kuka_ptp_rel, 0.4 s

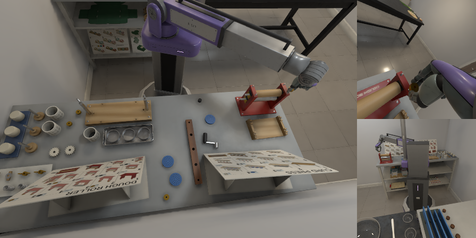R joints -61 95 243 35 -84 -73, 312 701 1059, 0 0 -100, -70 72 0, 16, tips 15 29 122, 23 60 122, 7 61 123, -8 29 64, -17 31 56. Torso joints 696. Base. Camera 903 176 1705, -44 -1 -90, -16 98 7

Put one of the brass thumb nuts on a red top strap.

PTP_REL {A1 -0.09, A2 -0.54, A3 4.6, A4 0.45, A5 -0.42, A6 -2.66}
GRIP(1.2)
